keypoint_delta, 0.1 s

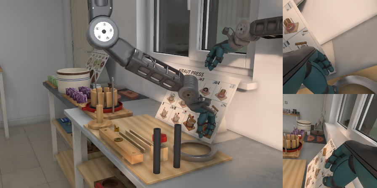R 293 154 1201, -43 89 14, -9 -20 98, 20, tips 15 29 124, 23 64 125, 6 64 126, -10 40 66. L 249 399 1049, -1 100 1, -71 0 -70, 34, tips 15 -22 125, 23 -71 126, 7 -71 126, -10 -40 66. Base. Camera 466, 0 22 97, 100 0 0

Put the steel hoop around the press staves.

R499500501t500500500i500499500m500500500r500500500 L499500502502500503496500497t500500500i500500500m499500500r500500500 B494494496
